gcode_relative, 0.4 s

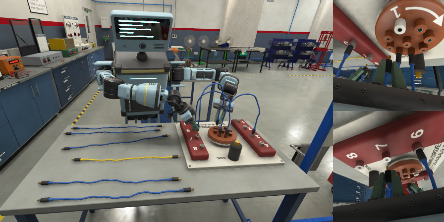R 498 252 136, 13 60 -79, -98 20 0, 14. L 462 397 142, 44 -44 -78, 71 71 0, 14. Base. Camera 1221 -75 604, -88 19 -44, 20 98 3

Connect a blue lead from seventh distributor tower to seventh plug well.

T1 G91 G1 X0.9 Y4.7 Z-6.9 A0.0 B0.0 C0.0 S0.1
T2 G91 G1 X2.6 Y-2.5 Z-6.1 A0.0 B0.0 C0.0 S0.0
